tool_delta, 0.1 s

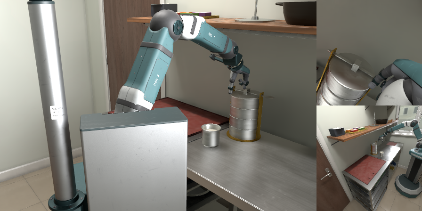R 341 363 1295, -3 98 21, 84 -9 53, 47, tips 15 4 125, 15 90 126, 6 43 74. Base. Camera 636, -1 32 95, 100 2 0

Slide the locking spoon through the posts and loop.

R494473491500500500514t500490500i500510500m500501499 B500500500
